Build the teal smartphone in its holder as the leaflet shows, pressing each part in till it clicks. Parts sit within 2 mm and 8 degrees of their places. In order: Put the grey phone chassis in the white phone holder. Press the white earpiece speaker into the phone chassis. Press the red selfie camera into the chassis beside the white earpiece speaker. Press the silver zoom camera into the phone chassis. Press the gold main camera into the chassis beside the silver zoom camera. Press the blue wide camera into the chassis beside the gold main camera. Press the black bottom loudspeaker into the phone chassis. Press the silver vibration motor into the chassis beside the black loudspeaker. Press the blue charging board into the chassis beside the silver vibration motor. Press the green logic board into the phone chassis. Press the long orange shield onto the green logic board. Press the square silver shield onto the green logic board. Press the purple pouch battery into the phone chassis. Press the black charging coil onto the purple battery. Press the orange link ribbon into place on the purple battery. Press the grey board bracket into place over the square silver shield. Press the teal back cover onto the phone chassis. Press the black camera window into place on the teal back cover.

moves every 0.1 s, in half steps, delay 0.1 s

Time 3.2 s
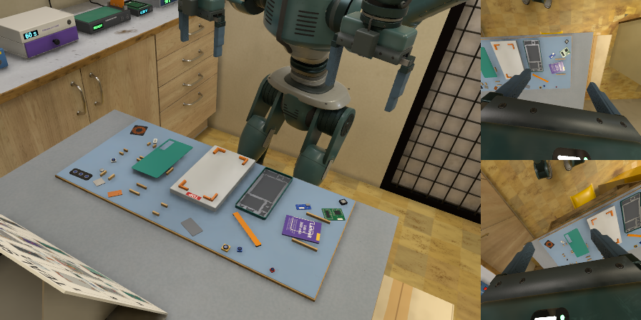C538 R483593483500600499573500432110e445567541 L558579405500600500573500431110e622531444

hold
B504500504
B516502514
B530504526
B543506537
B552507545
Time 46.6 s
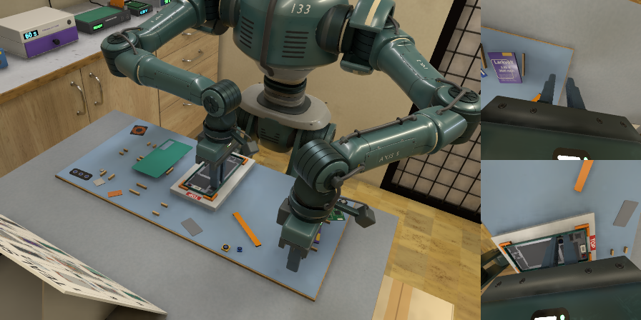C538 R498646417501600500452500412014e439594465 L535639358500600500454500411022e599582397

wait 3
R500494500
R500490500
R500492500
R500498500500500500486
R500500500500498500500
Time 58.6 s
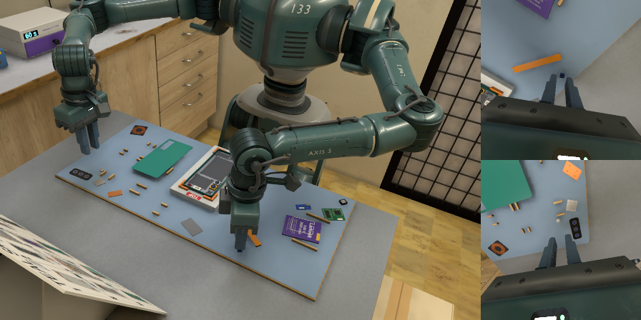C538 R424639431500600499453499412018e409586506 L511647374500600500501500400018e582587396

L501510498
hold
hold
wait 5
L499504502
L499506502498502500500
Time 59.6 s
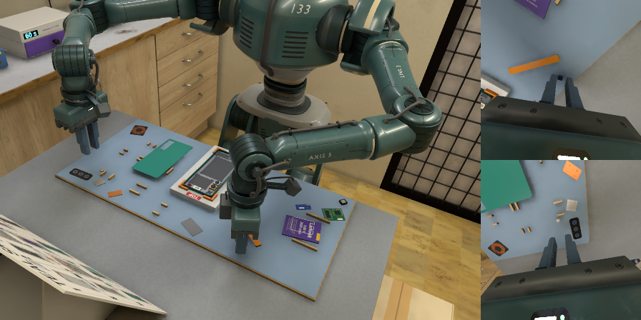C538 R424639431500600499453499412018e409586506 L511648374500600501502501400018e582588396

L500510502
L500512500
L500510500
L500506500
L500504500
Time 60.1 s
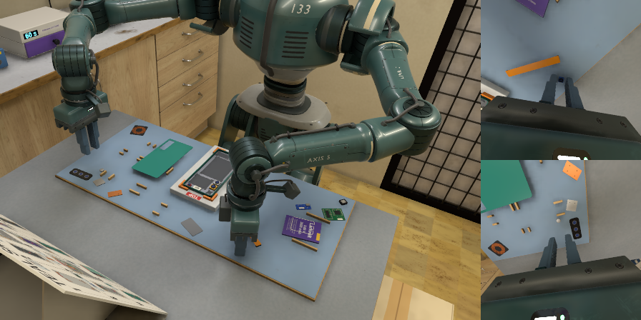C538 R424639431500600499453499412018e409586506 L511651374500600500501500400018e582589396

hold
hold
L500500500500500500491
hold
hold
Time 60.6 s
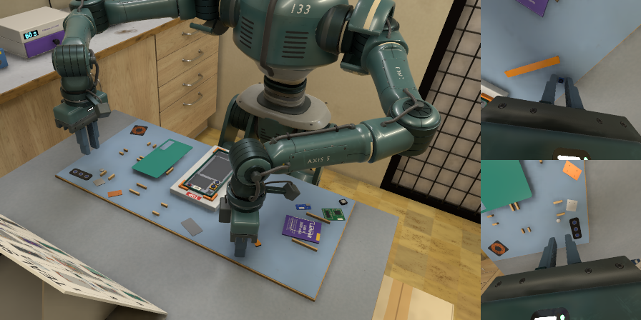C538 R424639431500600499453499412018e409586506 L511651374500600500501500400014e582589396

hold
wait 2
L500494502
L499486504500502500500
L492478516500506500500
L483474533500512500500
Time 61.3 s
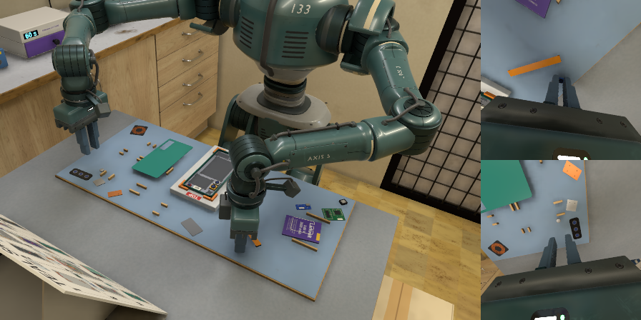C538 R424639431500600499453499412018e409586506 L511649375500600500499500400010e582588396

L470470561500524500500
L457472585500534500500e469484499
L451482601500540498500e459486502
L452490605501540498500
L457496591502534500500
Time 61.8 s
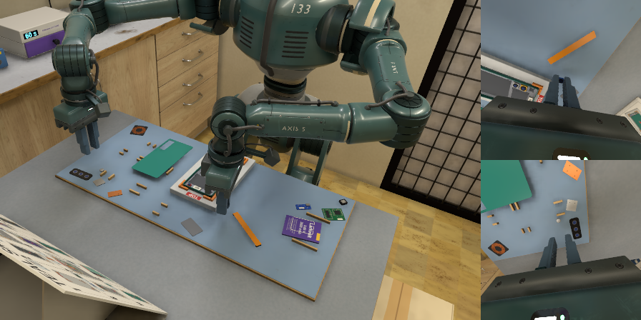C538 R424639431500600499453499412018e409586506 L500643396501600499471499404010e576585396

L466500570500528500500
L479504547500518500500
L489506523502508500500
L498506507
L500506500
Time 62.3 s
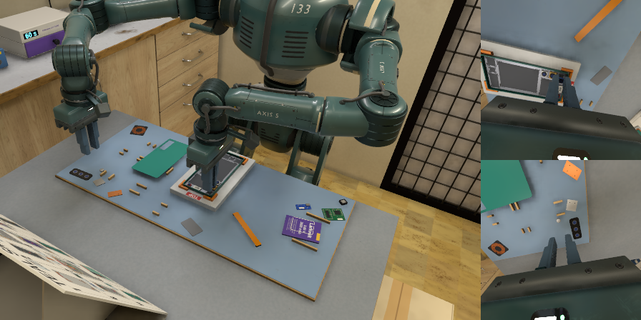C538 R424639431500600499453499412018e409586506 L494644410501600500454500411010e567586398

hold
hold
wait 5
L500504500500502502500
L500508500500504502500
L500508500
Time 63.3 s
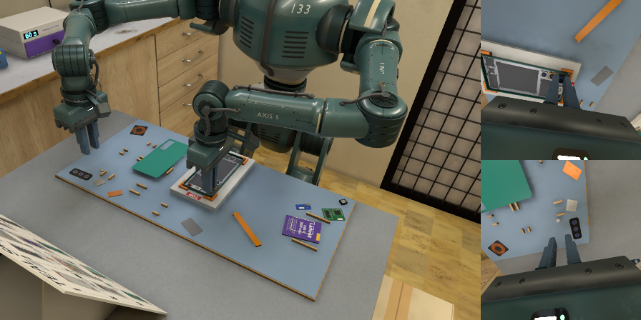C538 R424639431500600499453499412018e409586506 L494644409501600500454500411010e567587398

L500506500
L500504500
L500502500500500500503
hold
hold
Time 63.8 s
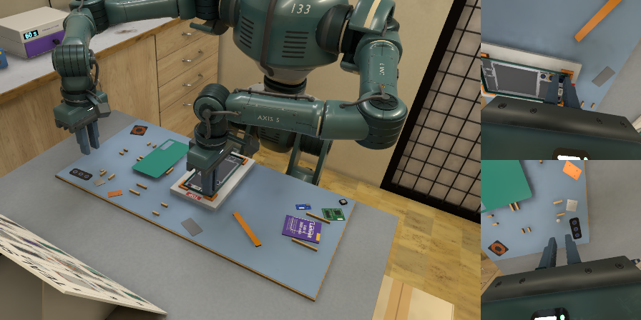C538 R424639431500600499453499412018e409586506 L494646409500600500453500412013e567588398

hold
hold
hold
L500500502
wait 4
L500498500
hold
L500498500500500500487
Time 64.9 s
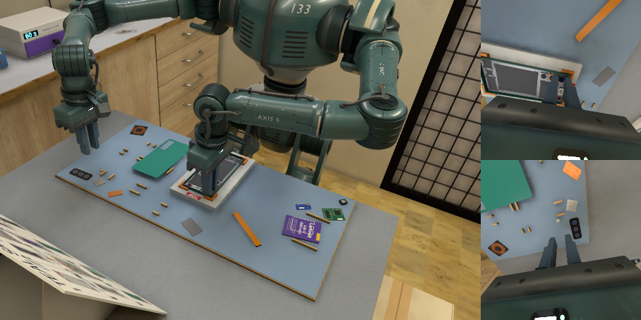C538 R424639431500600499453499412018e409586506 L494646410500600500453500412013e567588398

L500500500
L500500500500498500500
hold
hold
L500502500
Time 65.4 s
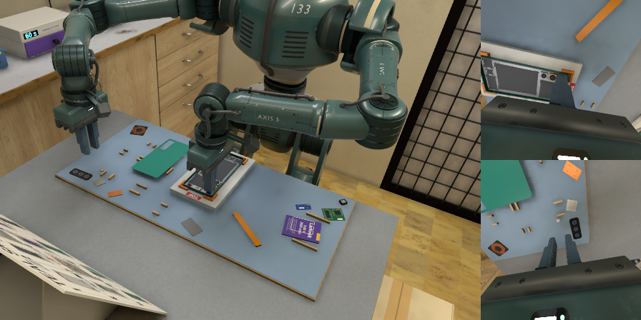C538 R424639431500600499453499412018e409586506 L494645410500600500454500411000e567587398

L500504500
L500506500
hold
L500504500
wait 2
L500500500
L502494500
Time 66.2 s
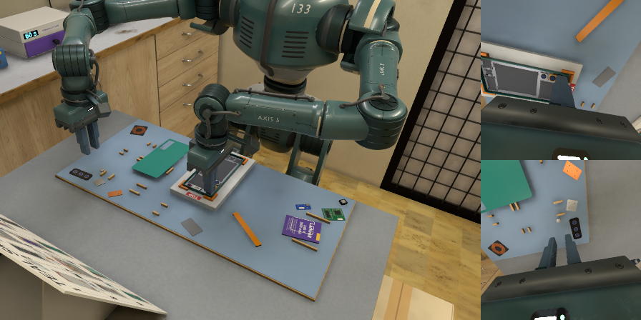C538 R424639431500600499453499412018e409586506 L494646410500600500454500411000e567588398

L506488501500502500500
L513484501500504500524
L535488500500510500500
L560494500500516500500
L583498502500520500500e580492491
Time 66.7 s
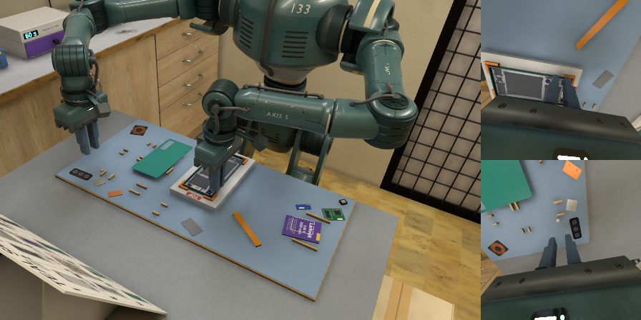C538 R424639431500600499453499412018e409586506 L500643410500600500449500414015e571587397

L597498503500524500500e598490494
L606498503500528500500e608492502
L610500504500528500500e606490511
L610502504500528498500
L608500504501530498500
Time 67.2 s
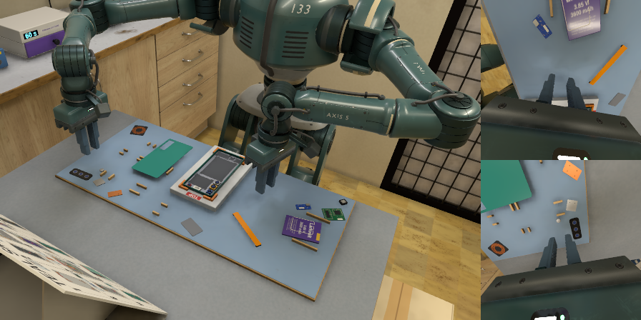C538 R424639431500600499453500412018e409586506 L528643411499600499430499429024e598584397

L610500502502530500500
L610502502500528500500
L608504504500528498500
L604506503500526498500
L589510503500522498500
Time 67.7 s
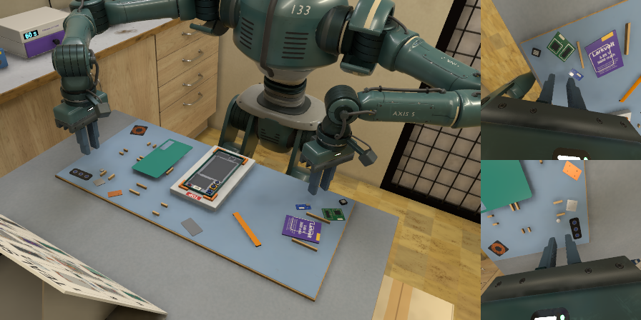C538 R424639431500600499453499412018e409587506 L557643412499600500413499451024e629582410

L571516503500518498500
L544518502502512500500
L522516499502506500500
L508514498
L502510500
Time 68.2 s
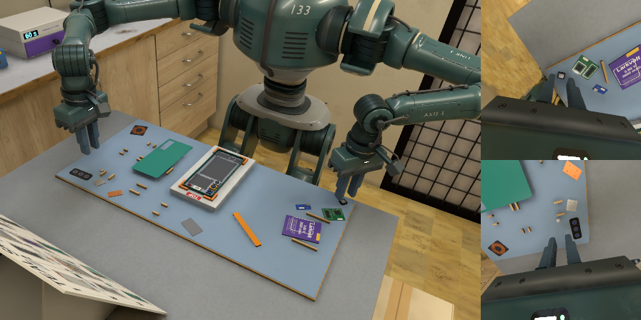C538 R424639431500600499453499412018e409587506 L571648412500600500408500462024e644580423

L500504500
hold
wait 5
L500502498
L499506496500500498500
L500510498
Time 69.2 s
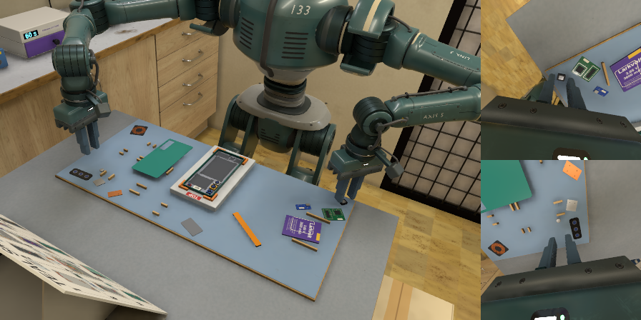C538 R424639431500600499453499412018e409587506 L571649412500600500408500462024e644581423

L500512500
L500510500
L500508500
hold
hold
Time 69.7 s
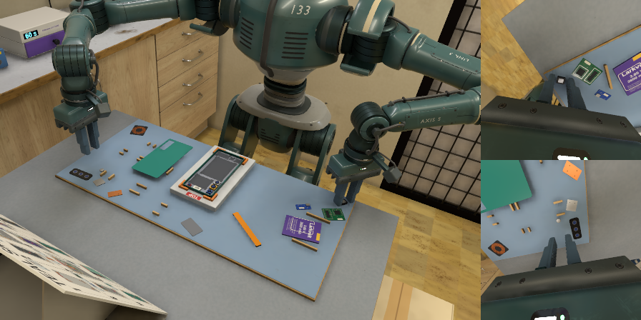C538 R424639431500600499453499412018e409587506 L571651412501600500408501462024e643581422

L500500500498500500486
hold
hold
hold
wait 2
L500494500
